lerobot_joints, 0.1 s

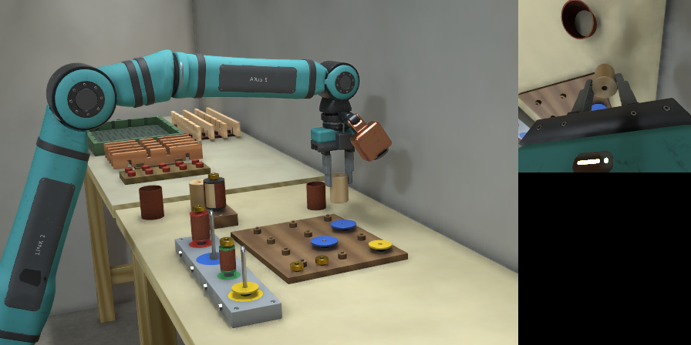R joints -11 16 81 0 83 93, 812 145 89, 0 0 -100, 99 14 0, 40. Camera 338 -1430 517, 18 95 -24, 98 -19 -5
{"j1.pos": -10.9, "j2.pos": 16.3, "j3.pos": 80.5, "j4.pos": 0.0, "j5.pos": 82.7, "j6.pos": 93.0, "grip.pos": 36}

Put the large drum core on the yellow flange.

{"j1.pos": -7.0, "j2.pos": 11.5, "j3.pos": 85.4, "j4.pos": 0.0, "j5.pos": 82.7, "j6.pos": 86.1, "grip.pos": 27}
